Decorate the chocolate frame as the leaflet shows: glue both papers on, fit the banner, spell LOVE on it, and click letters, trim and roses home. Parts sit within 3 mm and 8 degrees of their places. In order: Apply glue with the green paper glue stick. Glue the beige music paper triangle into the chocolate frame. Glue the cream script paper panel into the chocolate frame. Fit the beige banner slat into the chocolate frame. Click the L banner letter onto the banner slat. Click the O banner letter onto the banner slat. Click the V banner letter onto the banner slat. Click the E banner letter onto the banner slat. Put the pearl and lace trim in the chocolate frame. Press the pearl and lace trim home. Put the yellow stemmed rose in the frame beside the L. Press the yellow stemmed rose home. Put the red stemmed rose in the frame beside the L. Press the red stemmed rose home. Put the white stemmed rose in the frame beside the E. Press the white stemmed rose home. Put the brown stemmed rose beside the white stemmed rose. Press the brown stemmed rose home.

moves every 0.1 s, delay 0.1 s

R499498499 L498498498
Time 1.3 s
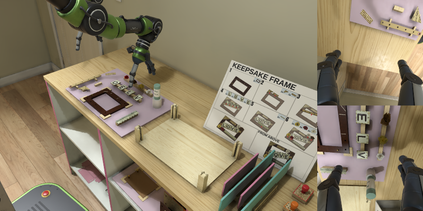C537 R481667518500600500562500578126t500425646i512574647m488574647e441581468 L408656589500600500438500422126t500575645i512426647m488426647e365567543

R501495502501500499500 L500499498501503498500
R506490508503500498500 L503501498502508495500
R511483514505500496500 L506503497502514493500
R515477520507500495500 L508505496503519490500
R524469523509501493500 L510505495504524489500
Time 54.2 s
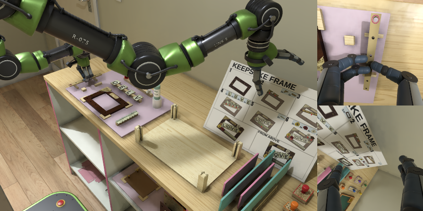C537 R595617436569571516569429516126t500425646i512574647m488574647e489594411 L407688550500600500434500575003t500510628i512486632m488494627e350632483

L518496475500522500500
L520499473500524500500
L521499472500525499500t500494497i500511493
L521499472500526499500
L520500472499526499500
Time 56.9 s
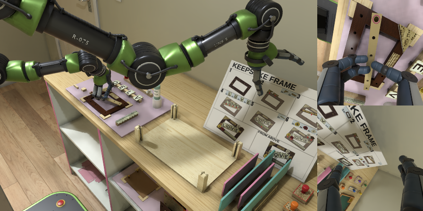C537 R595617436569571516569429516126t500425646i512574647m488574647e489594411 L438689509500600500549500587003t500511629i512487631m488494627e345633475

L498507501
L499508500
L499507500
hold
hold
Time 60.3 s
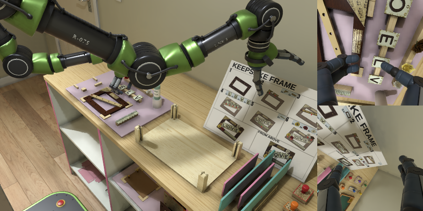C537 R595617436569571516569430516126t500425646i512574647m488574647e489594411 L461687521497600498569504572044t500531629i512470630m488470630e366629482

hold
L502499502500502499500
hold
hold
hold
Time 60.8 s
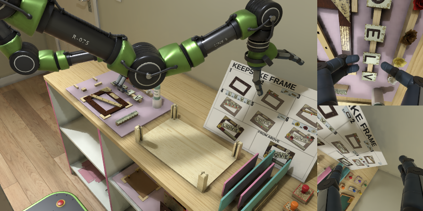C537 R594617436569571516569429516126t500425646i512574647m488574647e489594411 L465686523498600497573504568044t500531629i512470630m488470630e372626485

L499505500
L499510500
L499513500
L499512500
L498509500
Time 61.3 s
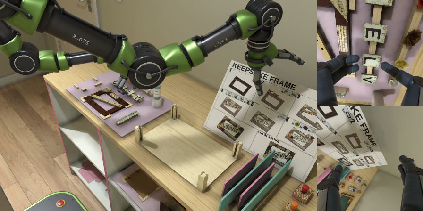C537 R595617436569571516569429516126t500425646i512574647m488574647e489594411 L466689523498600497573504568044t500531629i512470630m488470630e372626485

hold
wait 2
L499499500
L499499500
Lt500495500i500505500m500505500
hold
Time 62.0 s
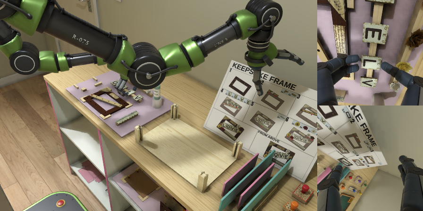C537 R595617436569571516569429516126t500425646i512574647m488574647e489594411 L466691523498600498573503568043t500531629i512470630m488470630e372626485

Lt500495500i500505500m500505500
Lt500501500i500505500m500505500
Lt500501500i500505500m500505500
Lt500498500i500501500m500501500
Lt500494498i500500499m500500499
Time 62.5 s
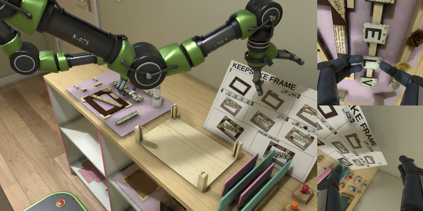C537 R595617436569571516569429516126t500425646i512574647m488574647e489594411 L465691523498600498573503568034t500528629i512477631m488477631e372626485

Li500501499m500501499
Lt500495498i500503499m500503499
hold
Lt500495499i500504499m500504499
Lt500494498
Li500505498m500505498
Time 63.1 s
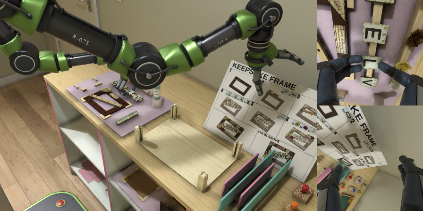C537 R595617436569571516569429516126t500425646i512574647m488574647e489594411 L466691523498600498573503568031t500524628i512477630m488477630e372626485

Lt500493497
L498499500
L497493500t500492497i500506498m500506498
L493486499
L484483497500498500500t500491496i500507497m500507497
L472485494501496500500
L458490491501492499500t500489495i500508497m500508497
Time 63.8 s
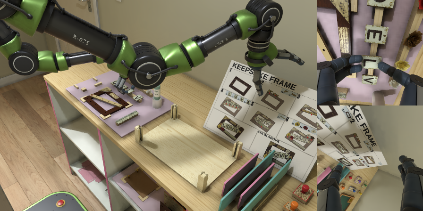C537 R595617436569571516569429516126t500425646i512574647m488574647e489594411 L464688523498600498573503568031t500524629i512477630m488477630e370627484

L447495488501489499500
L438498487501486499500
L435499486501485499500
L437499487501485499500
L444500488501487500500
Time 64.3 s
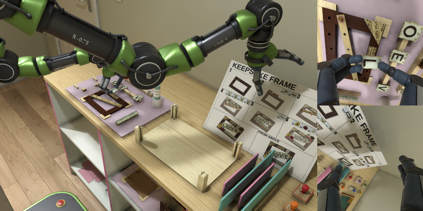C537 R594617436569571516569429516126t500425646i512574647m488574647e489594411 L444686519500600499562501578031t500524629i512477630m488477630e351632478

L456504490501490500500
L468508493
L481507496
hold
L496501500500499500500
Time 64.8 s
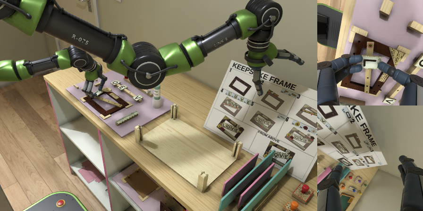C537 R594617436569571516569429516126t500425646i512574647m488574647e489594411 L427688516500600500552500586031t500524629i512477630m488477630e336633473

hold
hold
hold
L498503499
L498507499
L498508499
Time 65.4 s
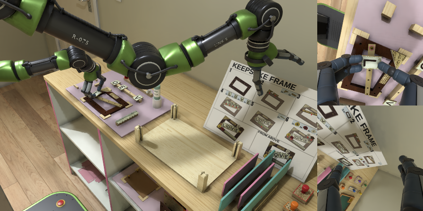C537 R595617436569571516569429516126t500425646i512574647m488574647e489594411 L426688515500600500551500586031t500524629i512477630m488477630e335633473

L498508500
L498507500
L498508500500499500500
hold
L499503500
